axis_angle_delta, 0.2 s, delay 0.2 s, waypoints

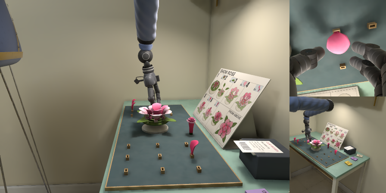R 792 55 882, 19 -2 -98, 47 88 7, 47, tips 0 -35 176, 15 34 178, -15 34 178. Base. Camera 435 -926 1174, 28 93 -23, 96 -29 -2

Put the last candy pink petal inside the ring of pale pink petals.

position: 0.0 0.0 -0.9; rotation: -0.63 -0.78 0.02 0.8; gripper: 4.7; thumb: 0.0 0.0 0.1; index: 0.0 -0.1 0.0; middle: 0.0 0.0 0.0
base: 0.0 0.0 0.0
